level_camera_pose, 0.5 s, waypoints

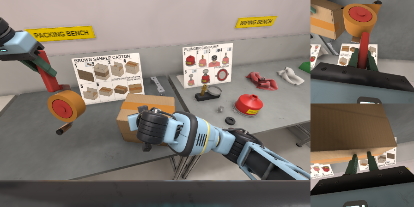R -58 392 325, -25 65 72, -95 0 -32, 28. L -356 210 355, 12 95 30, -99 10 10, 22. Base. Head 0 45. Camera 596, 0 71 71, 100 0 0
R485598331475565572405500468028 L411552339512595530401510510022 B500500500 E500500

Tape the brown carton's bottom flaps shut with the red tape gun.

R486602332477567570405501468028 L411553339513595529401510510000 E500499
